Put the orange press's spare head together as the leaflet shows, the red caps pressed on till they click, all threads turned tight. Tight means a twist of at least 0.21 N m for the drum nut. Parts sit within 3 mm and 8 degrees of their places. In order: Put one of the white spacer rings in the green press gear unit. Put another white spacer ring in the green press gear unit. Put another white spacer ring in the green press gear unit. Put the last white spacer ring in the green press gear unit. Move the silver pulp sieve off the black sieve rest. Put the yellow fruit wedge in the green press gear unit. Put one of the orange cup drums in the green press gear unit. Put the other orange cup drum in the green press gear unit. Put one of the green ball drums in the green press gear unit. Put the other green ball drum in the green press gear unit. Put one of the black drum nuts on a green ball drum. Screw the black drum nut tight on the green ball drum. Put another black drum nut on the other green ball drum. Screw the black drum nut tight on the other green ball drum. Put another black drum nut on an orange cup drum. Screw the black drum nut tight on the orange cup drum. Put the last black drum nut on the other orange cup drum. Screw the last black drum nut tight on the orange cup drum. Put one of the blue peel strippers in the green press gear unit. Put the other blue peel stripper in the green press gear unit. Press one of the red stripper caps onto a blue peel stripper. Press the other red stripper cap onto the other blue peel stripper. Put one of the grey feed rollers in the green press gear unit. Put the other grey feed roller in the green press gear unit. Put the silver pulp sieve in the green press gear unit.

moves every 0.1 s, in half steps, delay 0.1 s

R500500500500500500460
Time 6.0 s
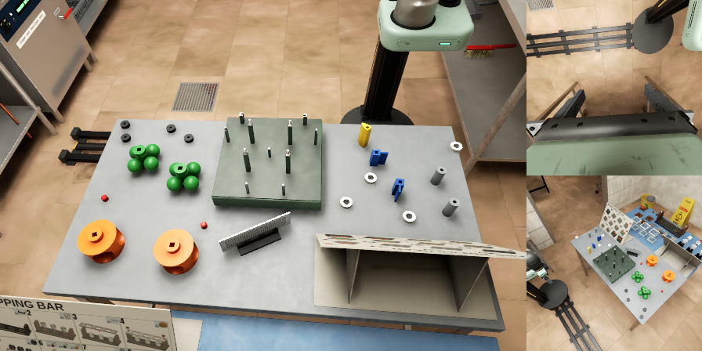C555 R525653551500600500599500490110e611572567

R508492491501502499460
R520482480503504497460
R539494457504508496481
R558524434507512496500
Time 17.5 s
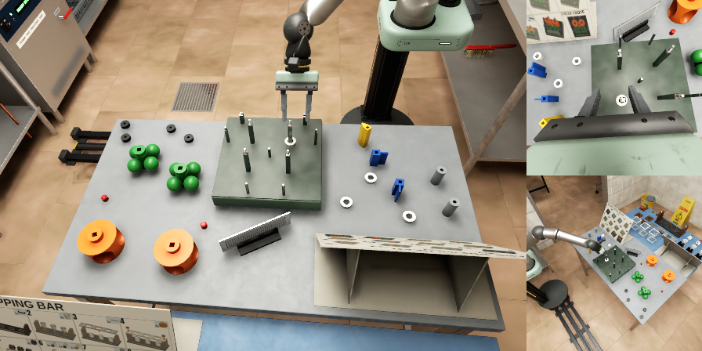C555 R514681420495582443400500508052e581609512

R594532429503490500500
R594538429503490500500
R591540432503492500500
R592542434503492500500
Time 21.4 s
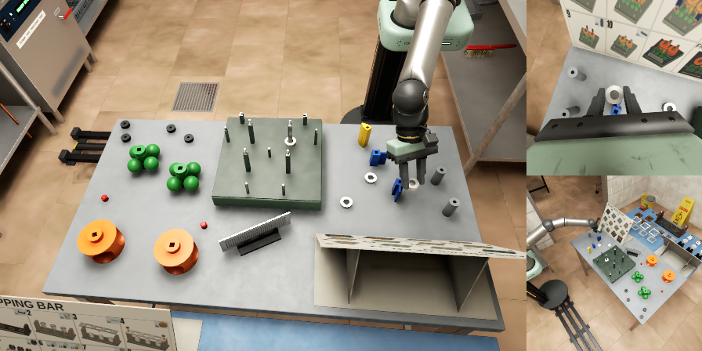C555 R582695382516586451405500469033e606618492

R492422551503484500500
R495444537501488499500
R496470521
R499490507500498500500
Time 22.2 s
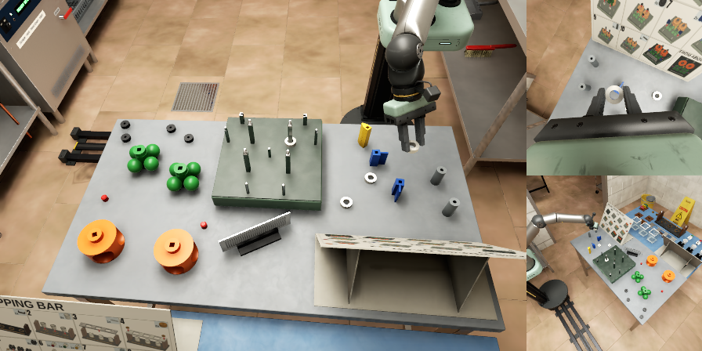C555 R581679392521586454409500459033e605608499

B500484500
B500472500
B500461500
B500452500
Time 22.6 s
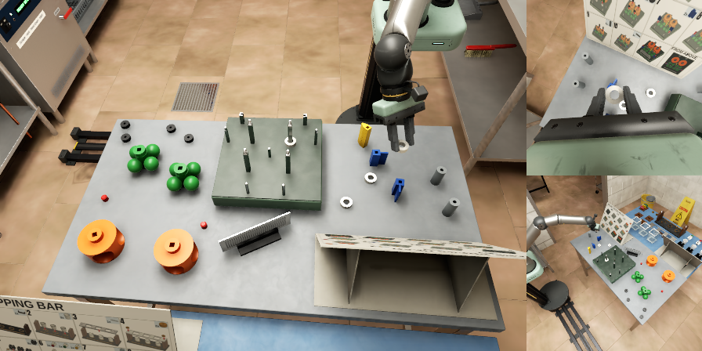C555 R572679393521586454409500459033e599608500

B500445500
B500440500
B500437500
B501436500
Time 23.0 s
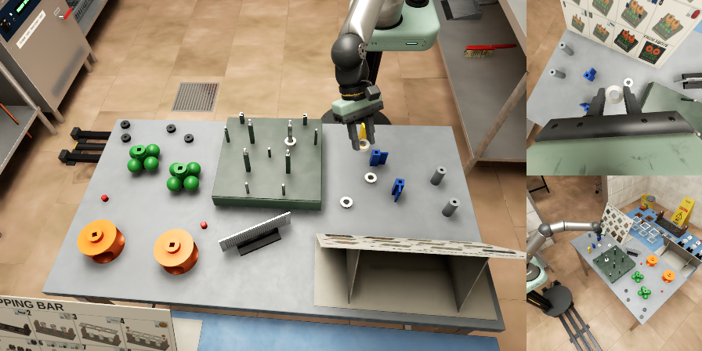C555 R544679396521586454409500459033e568608503

B501437500
B499440500
B500445500
R501500499 B501453500
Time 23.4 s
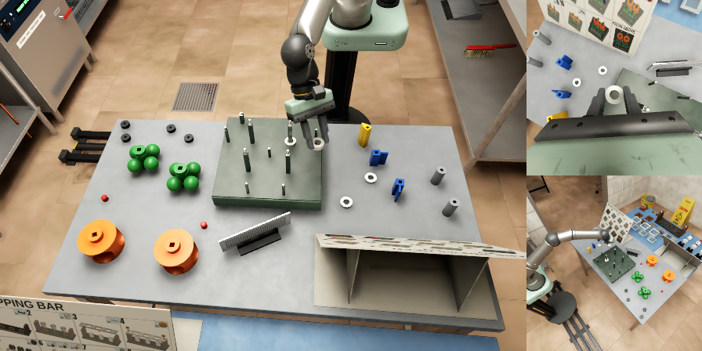C555 R517679399521586454409500459033e542608505

B500462500
B500472500
B500483500
hold
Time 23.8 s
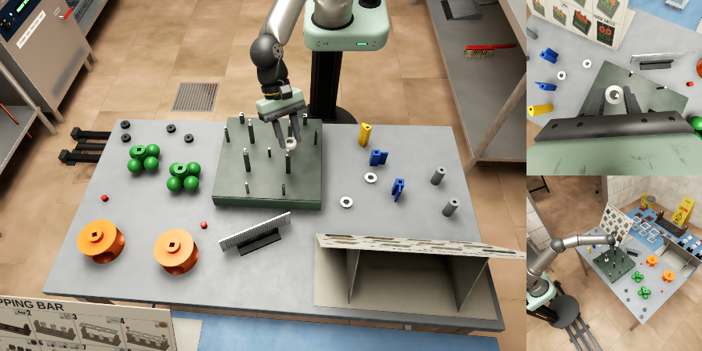C555 R504679399521586454409500459033e530608506

hold
hold
hold
R499500501
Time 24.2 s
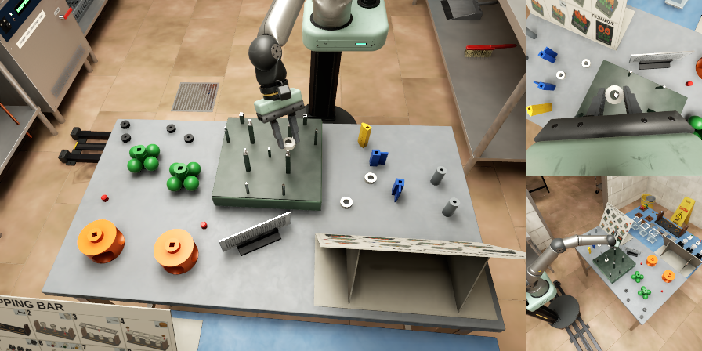C555 R504679399521586454409500459033e529608507

hold
hold
R499512501
R499522501
R499518501
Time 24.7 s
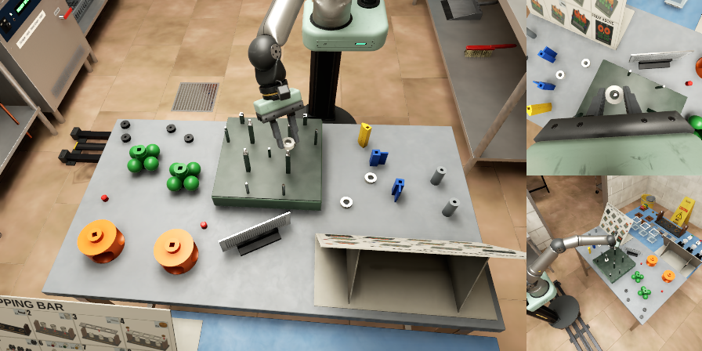C555 R504681400521586454409500459033e528609506

R499508499
hold
R500502500
hold
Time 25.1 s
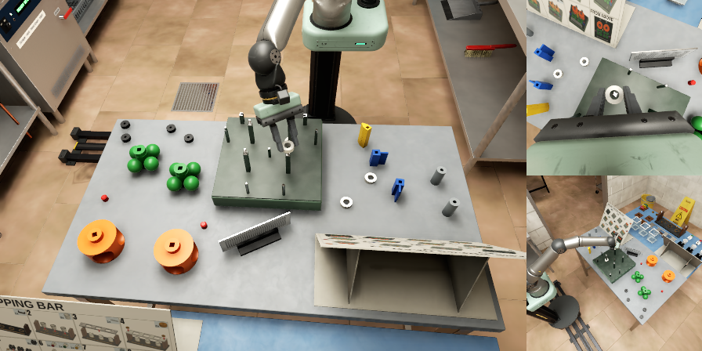C555 R503683400521586454409500459033e528609506

hold
hold
R500512500
R500524500
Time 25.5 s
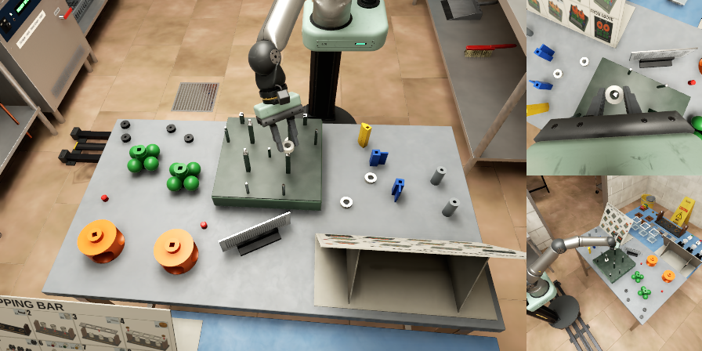C555 R504683400521586454409500459033e528609506

R500528500
R500522500
R499522499
R499528499
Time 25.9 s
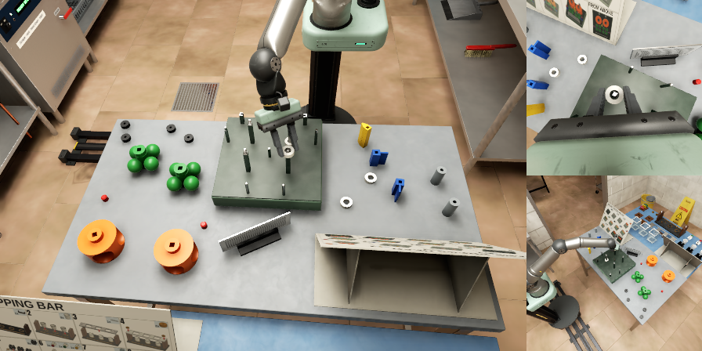C555 R504688400521586454409500459033e528610505

R500542500
R500556500
R500564500
R500564500
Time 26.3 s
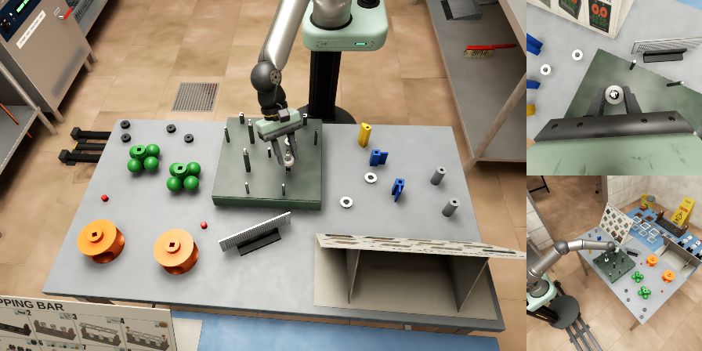C555 R504699399521586454409500459033e526614503

R500550500
R501536501
R501518501
hold
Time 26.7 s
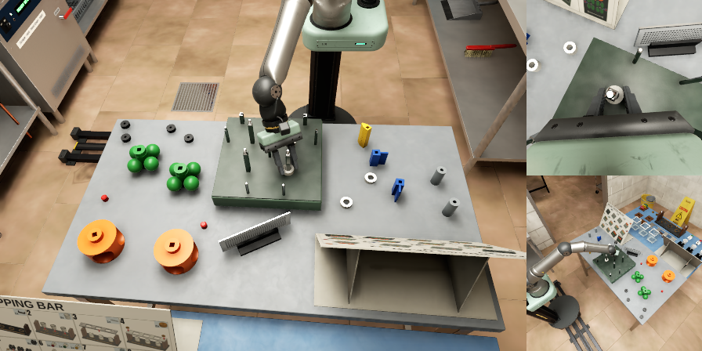C555 R504709400521586454409500459033e525618501

hold
R500500500500500500520
hold
hold
hold
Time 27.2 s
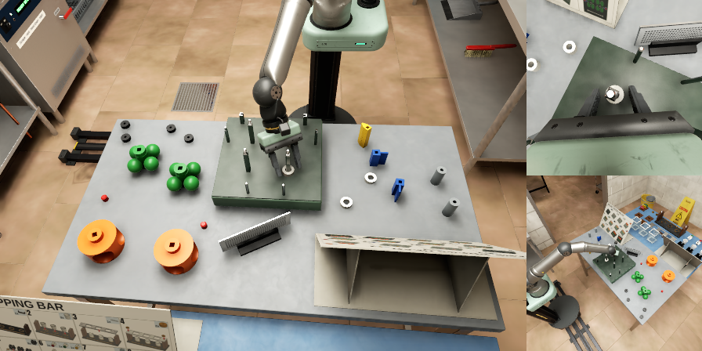C555 R504709400521586454409500459053e525618501

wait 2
R500470500
R500438500
R500404500
R501390499500496503500
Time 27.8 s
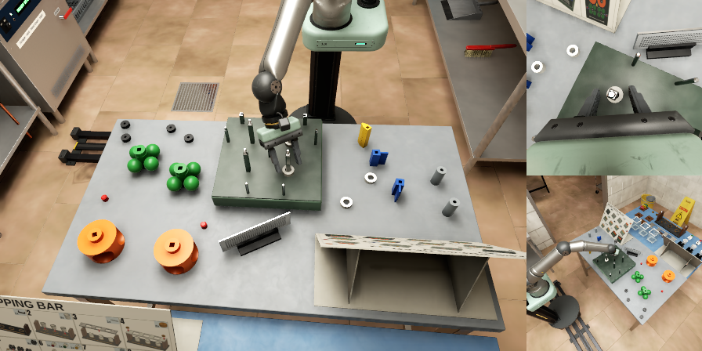C555 R504702400521586454409500459053e526615502

R507404496497478514500
R513434496493458527500
R517466491492446534500
R520486491492438537500
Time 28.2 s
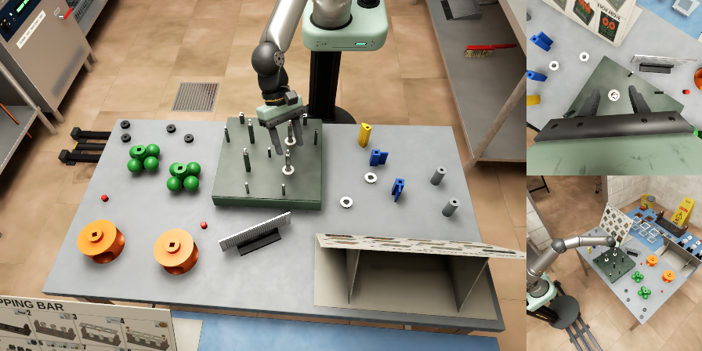C555 R505681399518588455421486441053e530609506

R520498491491436538500
R518496490489436540500
R520494491489436540500
R520496491492436540500
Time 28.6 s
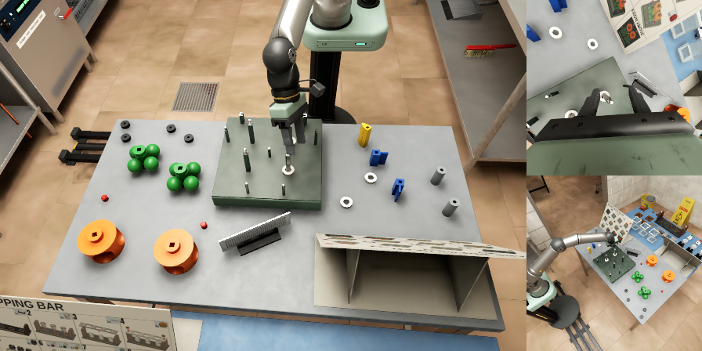C555 R510680397513589457466463414053e531608506

R517500491492436540500
R518500490491436538500
R518504490492436540500
R520506491495436540500
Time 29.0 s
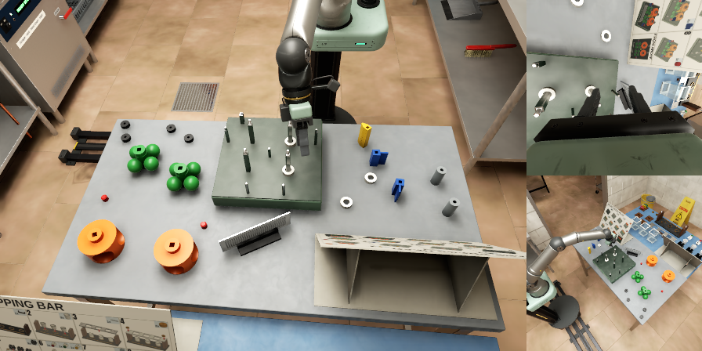C555 R514680394507589456522455413053e533608506

R521514490496434538500
R521518490499434538500
R521524490499436538500
R521526490498436540500
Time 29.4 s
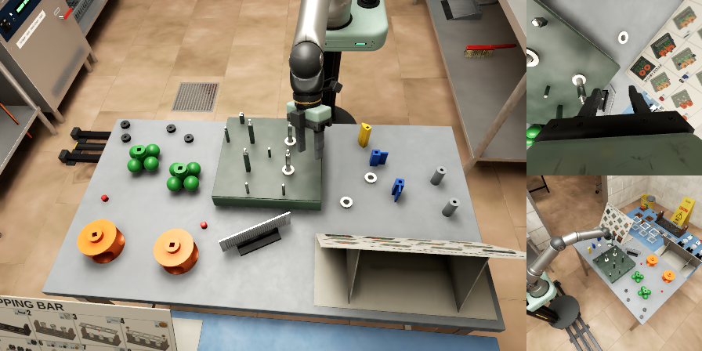C555 R518683392502590457573469439053e534610504

R520526491499436541500
R518526493501436540500
R520526491502434538500
R518528490505434538500
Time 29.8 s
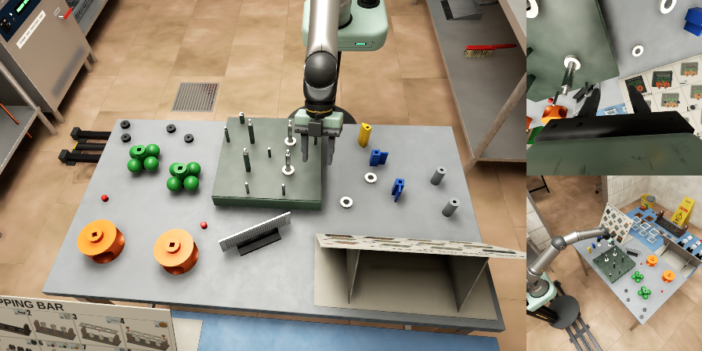C555 R522688390497590456597492477053e535611503

R521526490506436540500
R520526491506436540500
R520526491505436538500
R518526490505436538500
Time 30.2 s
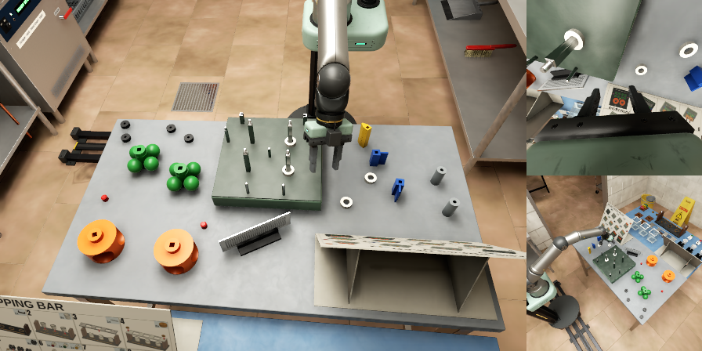C555 R527694388492590458594521527053e537615500

R520528491508436538500
R520528491510436538500
R520526491512436539500
R520526491512436539500
